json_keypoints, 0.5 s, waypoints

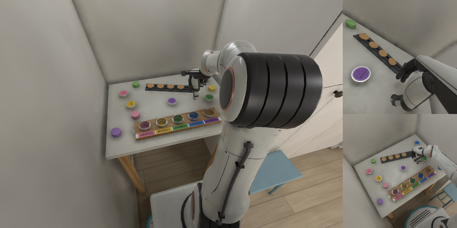R 629 -161 68, -2 1 -100, 98 -18 -2, 52, tips 21 30 177, 34 103 178, 9 103 178, -14 57 94, -31 55 85. Camera 17 136 622, 65 -17 -74, -25 -97 0
{"arm": {"points": [631.7, -161.6, 187.8, 593.5, -154.2, 68.7, 664.4, -167.2, 66.9], "thumb": [21.4, 29.7, 176.5], "index": [33.7, 103.0, 178.1], "middle": [9.1, 103.2, 177.7], "ring": [-14.0, 57.1, 93.6], "little": [-30.6, 55.2, 84.7]}}

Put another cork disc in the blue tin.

{"arm": {"points": [739.7, -130.6, 179.0, 704.6, -119.7, 59.2, 773.9, -140.0, 58.8], "thumb": [21.7, 29.9, 176.6], "middle": [9.1, 102.7, 177.7], "ring": [-14.0, 56.5, 93.2], "little": [-30.3, 55.2, 84.8]}}
